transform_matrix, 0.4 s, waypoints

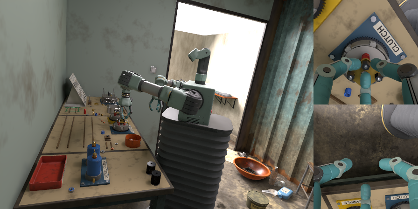R 350 -312 131, 0 0 -100, 5 100 0, 50, tips 0 -33 147, 28 17 146, -28 16 146. L 520 -66 98, 0 0 -100, -91 -41 0, 18, tips 0 18 147, 15 -9 146, -14 -9 146. Base. Camera -29 1157 550, 24 -94 -24, -95 -28 13
right matrix: -0.999 0.052 0.003 0.350 0.052 0.999 0.004 -0.312 -0.003 0.004 -1.000 0.131; gripper: 0.050; thumb: 0.000 -0.033 0.147; index: 0.028 0.017 0.146; middle: -0.028 0.016 0.146
left matrix: 0.411 -0.912 0.001 0.520 -0.912 -0.411 0.001 -0.066 -0.001 -0.001 -1.000 0.098; gripper: 0.018; thumb: 0.000 0.018 0.147; index: 0.015 -0.009 0.146; middle: -0.014 -0.009 0.146
base: 0.000 0.000 0.000

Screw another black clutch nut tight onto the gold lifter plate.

right matrix: -0.999 0.052 0.003 0.351 0.052 0.999 0.003 -0.312 -0.003 0.003 -1.000 0.131; thumb: 0.000 -0.033 0.146; index: 0.028 0.016 0.146; middle: -0.029 0.016 0.146
left matrix: 0.993 -0.119 0.005 0.521 -0.119 -0.993 0.000 -0.066 0.005 -0.001 -1.000 0.098; thumb: 0.000 0.017 0.147; index: 0.014 -0.009 0.146
